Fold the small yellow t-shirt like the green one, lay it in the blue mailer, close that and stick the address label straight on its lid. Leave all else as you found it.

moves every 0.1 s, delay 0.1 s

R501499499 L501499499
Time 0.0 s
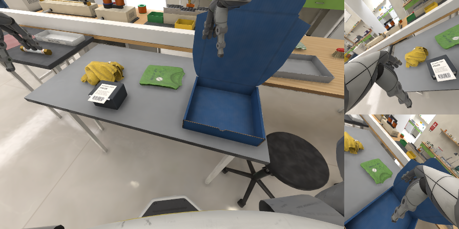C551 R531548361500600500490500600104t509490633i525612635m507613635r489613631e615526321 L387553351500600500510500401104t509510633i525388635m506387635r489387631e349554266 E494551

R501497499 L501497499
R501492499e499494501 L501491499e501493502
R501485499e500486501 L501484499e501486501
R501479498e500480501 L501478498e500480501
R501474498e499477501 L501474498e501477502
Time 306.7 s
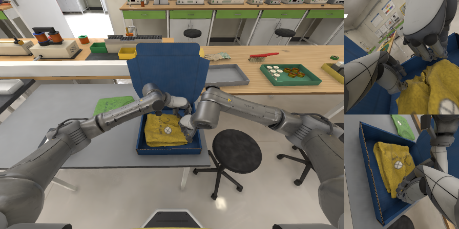C549 R520640339524597496438518577000t518544633i525555635m506554635r489556632e610591310 L516642371522597507404523483014t516468634i525437635m506440635r489439632e410604313 E500549

R500514500 L501513499t501496500i500505500m500505500r500506500
R500513499i499496499 L500512499t501494500i500505500m500505500r500506500
R500510499t501509497i498490497m500498499r500496500 L500509499t501494500i500505500m500505500
R500507499t503524489i496482492m500493496 L500506499t501495500i500505500
Rt505537479i493475488m499489494 L500503499t501495500i500505499
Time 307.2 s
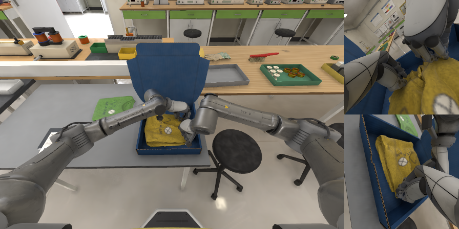C549 R520648339524597497438518577000t518545634i525555636m506554635r489555632e610594308 L516649371522597507404523483000t517461634i525444636m506447636r489448632e412607312 E500549

Rt505538478i494475487 Lt501495500
Rt505538478 Lt501495500
Rt505536479 Lt501494500
Rt504535479i493475487m501497498 Lt501492499
Rt504534480 Lt501489496i498506498m500503498
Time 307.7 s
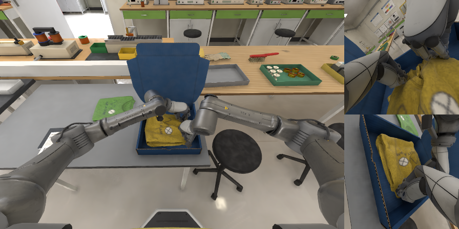C549 R520649340524597497438518577000t518549633i525554636m504546631r489551631e610595307 L516650371522597507404523483000t517457635i525447635m506448636r489448632e412607312 E500549

R500500500t504534480 Lt503473489i496514494m499508496
Rt504534480 Lt505460479i493522489m499512493
Rt504534480 Lt506458476i491523488m499513493
R499500499t504534480 Lt505462477i490521489
Rt504534480 Lt505465478i490524487m500505496
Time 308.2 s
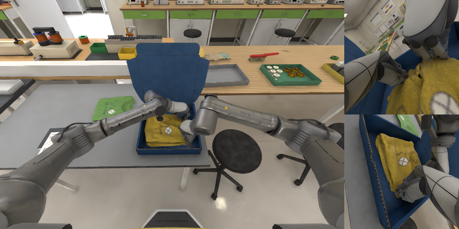C549 R520649340524597497438518577000t518549633i526555636m505546631r489552631e610595307 L516650371522597507404523483000t519448633i528446636m505456632r489448632e412607312 E500549

Rt504534480m500497498 Lt504466479m500502498
Rt504534480 Lt504467479
Rt504534480 Lt504467479
Rt504534480 Lt504467479
Rt504534480 Lt504467479
Rt504534480m501498499 Lt504468479
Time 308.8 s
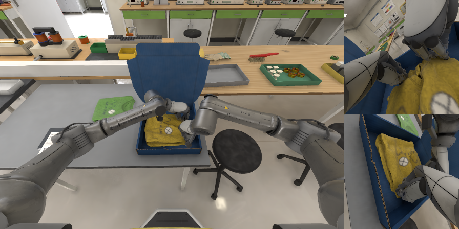C549 R520649340524597497438518577000t519550632i526555636m505545630r489551631e610595307 L516650371522597507404523483000t519446632i528444636m505459630r489448632e412607312 E500549

Rt504534480 Lt504468479
Rt504534480 Lt504468479
Rt504534480m500497499 Lt504468480i490527486
Rt504534479i492474486 Lt504468480
Rt504534479m499497498 Lt504468480
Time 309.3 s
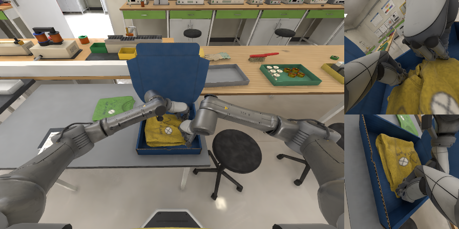C549 R520649340524597497438518577000t519550632i526555636m507545631r489552631e610595307 L516650371522597507404523483000t519446632i528444636m505459630r489448632e412607312 E500549

Rt504534480 Lt504468480
Rt504534480 Lt504468480
Rt504534480 Lt504468480
Rt504534480m500498499 Lt504468480
Rt504533480 Lt504468480
Rt504533480 Lt504468480
Rt504533480 Lt504468480
Rt504533480 Lt504468480
Rt504533480 L500500499t504468480
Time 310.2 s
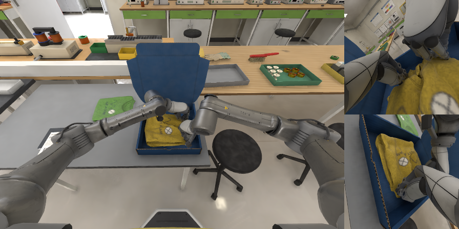C549 R520649340524597497438518577000t519551632i527555636m505544630r489552631e610595307 L516650371522597507404523483000t519446632i528444636m505459630r489448632e412607312 E500549

R500502499t504533480 L500502499t504468480
Rt504533480 L499504499t504468480
Rt504533480 L499503499t504468480
Rt504533480 L500502499t504468479
R499501498499500500500t504533480 L500502501t504468480
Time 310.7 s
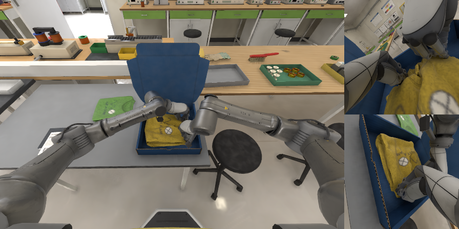C549 R520649340524597497438518577000t519551632i527555636m505544630r489552631e610595307 L516651371522597507404523483000t519446632i528444636m505459629r489448632e412608312 E500549

R499501496t504533480 L500501503501500500500t504468480
R499501496499500499500t504533480 L500501504t504468480
R500501496498500499500t504533480 L500501505t504468480
R500501495t504533480 L499501505501500500500t504468480
R500501495499500500500t504533480 L499501505t504468480
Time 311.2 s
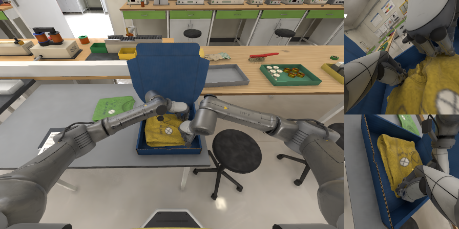C549 R520649339524597494438520576000t519551632i527555636m505544630r489552631e610595308 L517651374522597508404523483000t519446632i528444636m505460629r489448632e413607312 E500549

R499501496498500500500t504533480 L499501505t504468480
R499501496t504533480 L500501505501500500500t504468480
R500501496t504533480 L500501505t504468480
R500501495498500500500t504533480 L499501504t504468480
R500501495t504533480 L499501504501500500500t504468480
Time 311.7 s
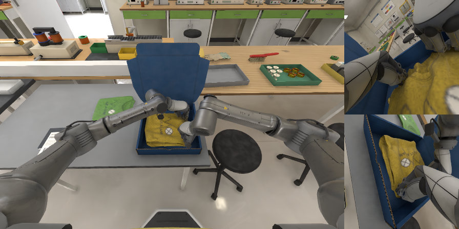C549 R520649337524597493438521576000t519551632i527555636m505544630r489552631e610595308 L517651376523597509404524484000t519446632i528444636m505460629r489448632e414606313 E500549

R500501495t504533480 L499501505t504468480
R500501495499499499500t504533480 L500501505t504468480
R499501496498499499500t504533480 L500501504501500501500t504468480
Rt504533480 Lt504468480
Rt504533480 Lt504468480
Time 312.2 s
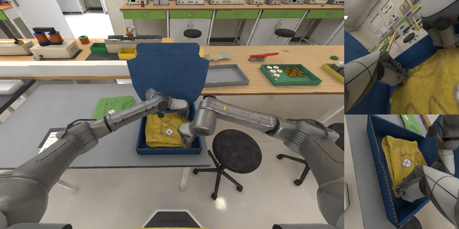C549 R520649335524597490438523575000t519551632i527555636m505544630r489552631e609595308 L517651379522597510404524484000t519446632i528444636m505460629r489448632e416605315 E500549

Rt504533480 L499501500t504468480
Rt504533480 Lt504468480
Rt504533480 Lt504468480
Rt504533480 Lt504468480
Rt504533480 Lt504468480
Rt504533480 Lt504468480
Rt504533480 Lt504468480
Rt504533480 Lt504468480
Rt504533480 Lt504468480
Rt504533480 Lt504468480
Rt504533480 Lt504468480
Rt504533480 Lt504468480
Rt504533480 Lt504468480
Rt504533480 Lt504468480
Rt504533480 Lt504468480
Rt504533480 Lt504468480
Rt504533480 Lt504468480
Rt504533480 Lt504468480
Rt504533480 Lt504468480
Rt504533480 Lt504468480
Rt504533480 Lt504468480
Rt504533480 Lt504468480
Rt504533480 Lt504468480
Rt504533480 Lt504468480
Rt504533480 Lt504468480
Rt504533480 Lt504468480
Rt504533480 Lt504468480
Rt504533480 Lt504468480
Rt504533480 Lt504468480
Rt504533480 Lt504468480
Rt504533480 Lt504468480
Rt504533480 Lt504468480
Rt504533480 Lt504468480
Rt504533480 Lt504468480
Rt504533480 Lt504468480
Rt504533480 Lt504468480
Rt504533480 Lt504468480
Rt504533480i492476488 Lt504468480i491524489
R500497498t503529484i492477489m501500500r500501500 L499497499t503472484m500499501r500499500
R501490498t501512494i496491496m501507503r500505500 L499491499t500490494i495512494m501490504r500495500
R500481499t498494501i498501498m500516505r500508500 L499482498t498508501i497498499m500483505r500492500
R500474499t498490503i498504500m501514505r500506500 L499474497t498512502i497496499m501484505r500494500
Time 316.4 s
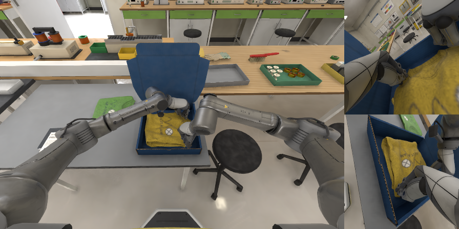C549 R520647334524596490438524575000t519551632i527557637m506545630r489554631e609594308 L517649379522597510404523484000t519447632i528444636m506456631r489446632e415605315 E500549

R501471500500501501500t498492502i499500499 L497469496500498500500t499508502i498501499m501490504r500499500
R502471501501502503500t498491502i499503500m501508503r500504500 L497468495499496500500t498509502i499499500m501492503r500498500
R506472502502504506500t499492500i500506499m500508500r500507500e512492495 L497469493498493501500t499507501i499496500m500493501r500494500
R511474504502505509500t498490500i500510500m500510500r500510500 L496471492498490502500t498509500i499491500m500490500r500491500
R516477506502506510500t498489500i500511500m500511500r500510500 L495472490498489502500t498510500i500489500m500489500r500490500
